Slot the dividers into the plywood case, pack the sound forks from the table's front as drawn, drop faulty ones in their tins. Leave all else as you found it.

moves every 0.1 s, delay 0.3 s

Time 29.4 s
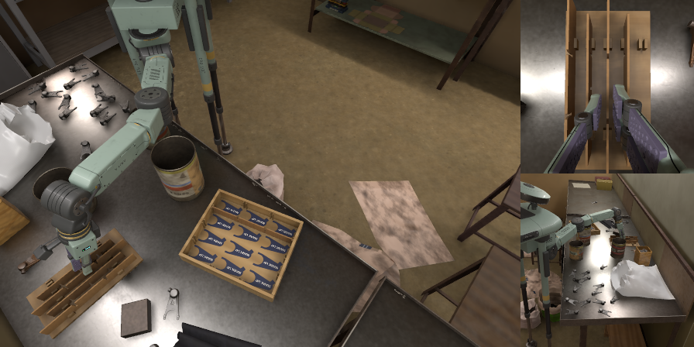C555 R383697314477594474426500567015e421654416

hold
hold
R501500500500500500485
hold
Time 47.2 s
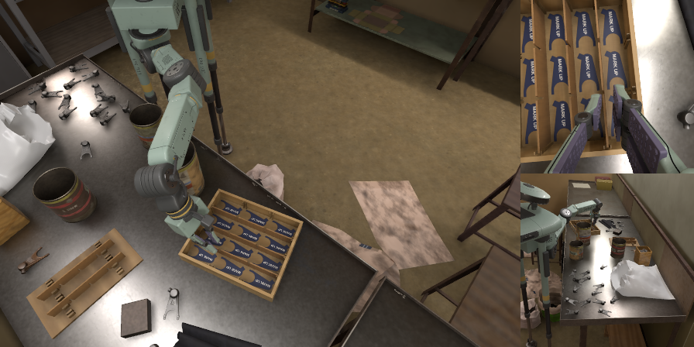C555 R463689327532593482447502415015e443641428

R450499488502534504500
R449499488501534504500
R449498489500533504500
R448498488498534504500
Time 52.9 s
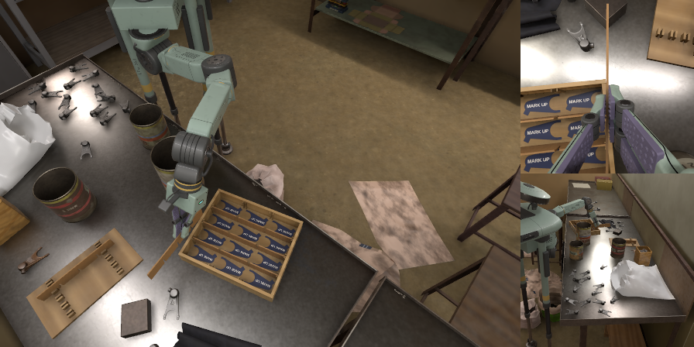C555 R449684334478590462413500550002e467647445

R539508515500496500500
R531511512500496500500
R520510508
R510506504
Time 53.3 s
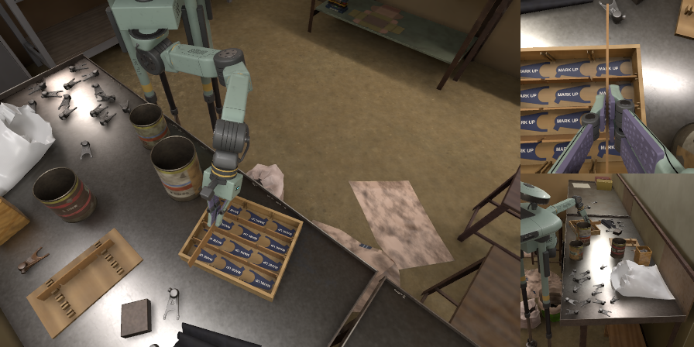C555 R470685343480589460410500544002e474649454

hold
hold
hold
R500505500
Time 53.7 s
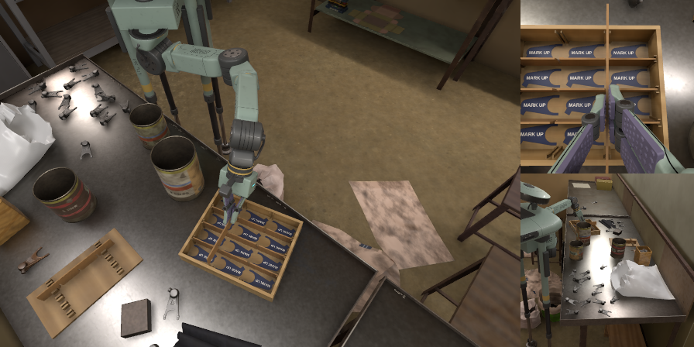C555 R478688346481589459409500541002e478651458

R500509501
R501509503
R501506504
R501504502501500499500
R500504500502500499500
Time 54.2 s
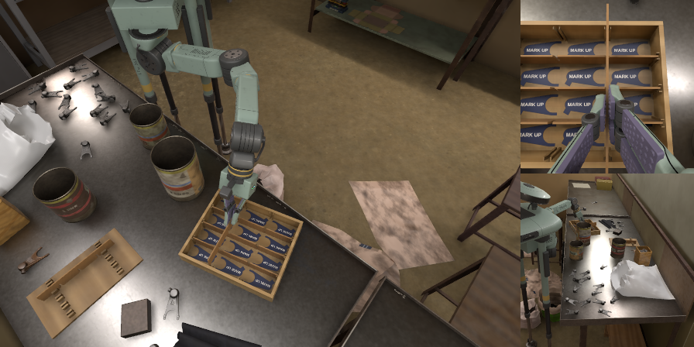C555 R478691346481589459409500541002e478652459

R500503500502500499500
R500501500
hold
hold
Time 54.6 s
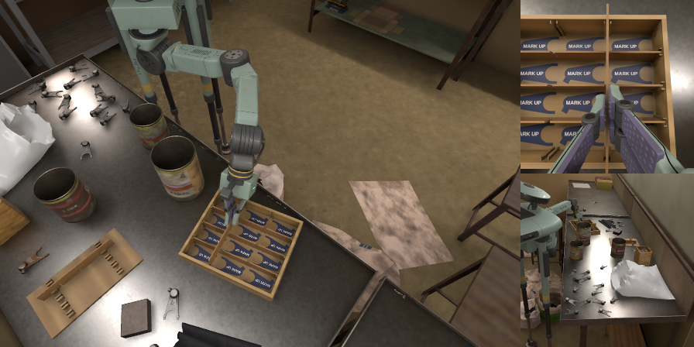C555 R478693346482590461409500541002e478652459

R500502500
R500505500501499500500
R500509500
R500511499501500500500
R500513499
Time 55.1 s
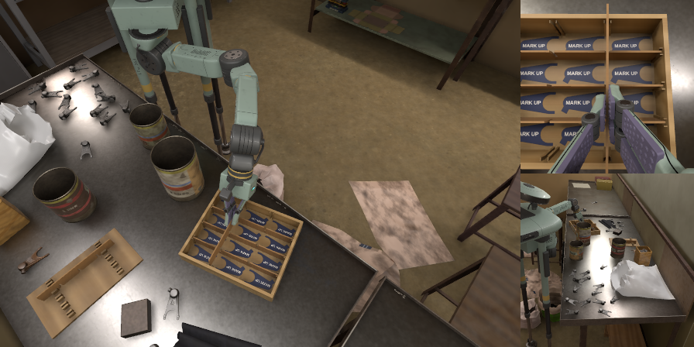C555 R478693346483590461409500541002e478652459

R500513499501500499500
R500514500
R500513500
R500510500
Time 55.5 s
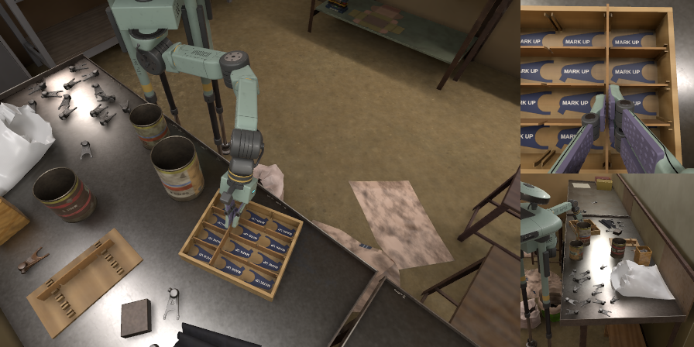C555 R478697346482591462409499541002e478654458

R500507500
hold
hold
R500502500
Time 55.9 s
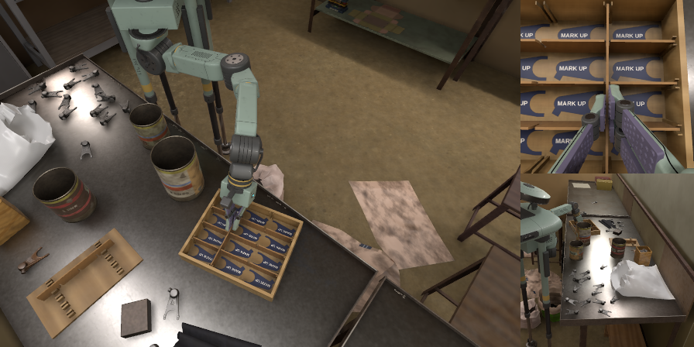C555 R478701346483591462409500541002e479656458

R500500501
R500500504500502500500
R500500509500503500500e504496509
R499500515501505500500
R499500519501507500500
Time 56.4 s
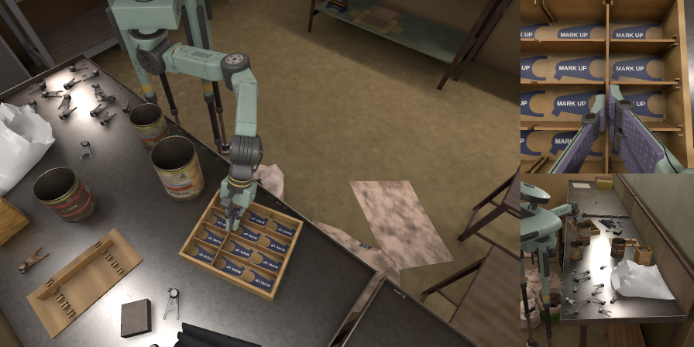C555 R478701346483591463409500541002e479656458

R498500521501508500500
R498500522501508500500
R498500522501508500500
R499500522501508500500
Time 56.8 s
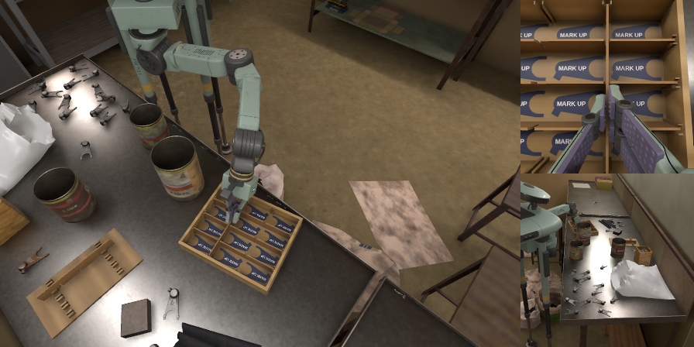C555 R477701353480591464413500549002e481655464

R498500522501508500500
R498500520501507500500
R499500517501506500500
R499500514501505500500
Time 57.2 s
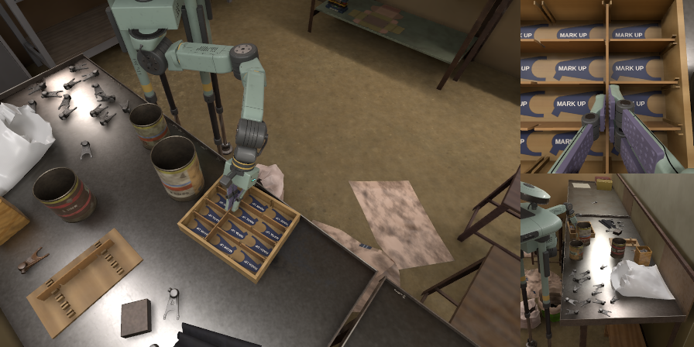C555 R477701363476591467419500559002e485656472

R499500510501503500500
R500500506501502500500
hold
hold
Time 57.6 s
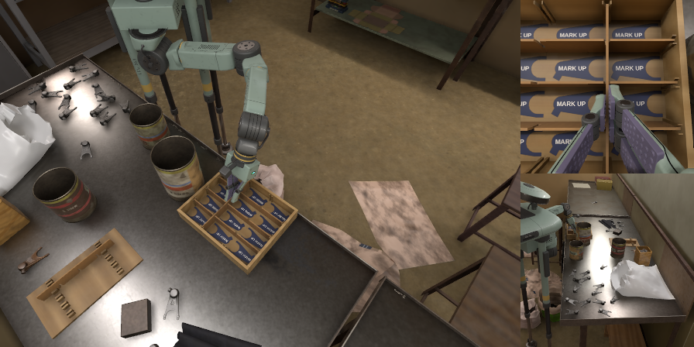C555 R476701370473591469424500565002e487657478

hold
R500500500500500499510
R500500500500500499509
hold
hold
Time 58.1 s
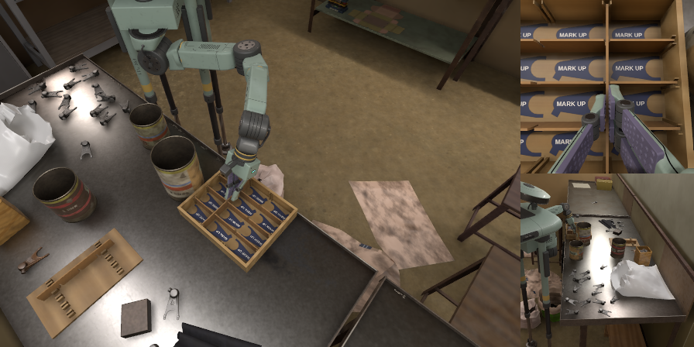C555 R476701371473591469425499566002e487657479

hold
hold
hold
hold
R500496500
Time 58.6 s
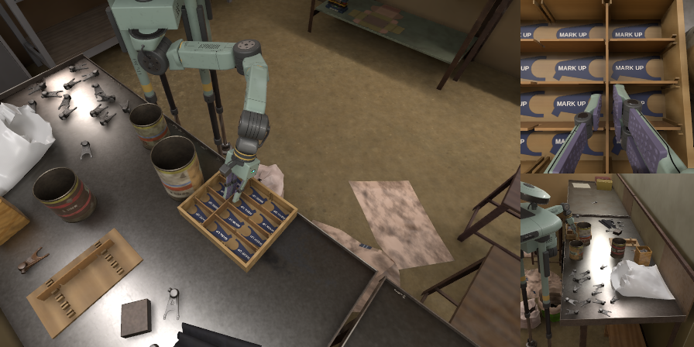C555 R476701371473591469425500566015e487656479

R500490500
R500484500
R499478500
R496476497
R490477492
R481483484501501499500
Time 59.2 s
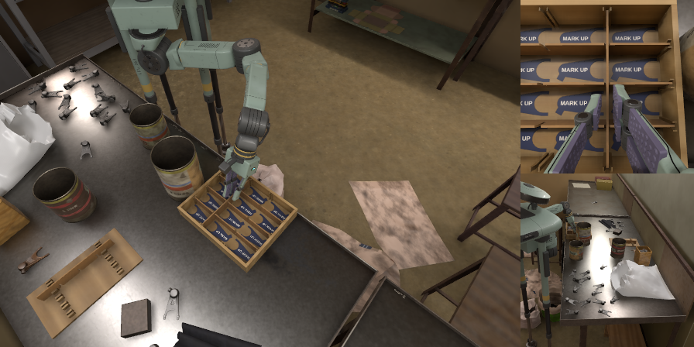C555 R476696371474591469425500566015e487653478

R471491473502500498500
R465497466502500498500
R464499464502500498500
R463499463502500498500
